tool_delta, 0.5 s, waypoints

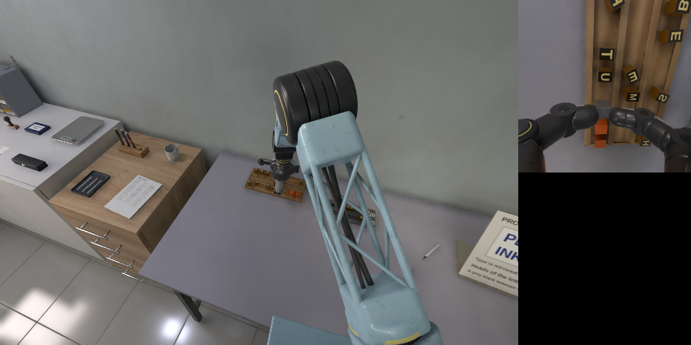R 100 837 718, 4 99 11, 30 -12 95, 11, tips 0 -19 158, 30 113 167, 0 15 160, -30 107 170. Camera 1644, 0 72 69, 100 0 0

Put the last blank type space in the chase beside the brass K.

R387488464501500502489t500505497i500494504m500492496r500489506
